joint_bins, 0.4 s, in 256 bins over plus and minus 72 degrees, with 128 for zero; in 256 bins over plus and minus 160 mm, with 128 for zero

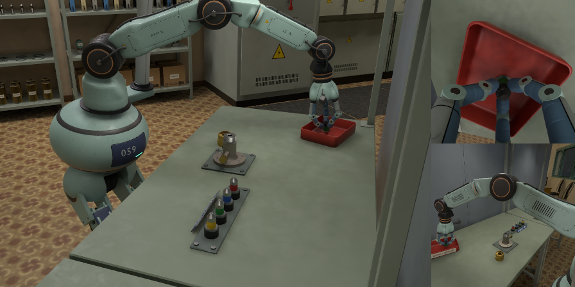R joints -37 55 54 -7 54 -133, 548 423 51, 14 9 -99, -98 13 -12, 14, tips 0 -14 146, 13 7 146, -14 7 146. Torso joints 251. Base. Camera 1040 -801 546, -56 72 -41, 79 62 0

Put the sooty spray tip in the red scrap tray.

128 129 128 128 127 128 36 128 117 132 142 136 135 114 137 135 128 128 128 128
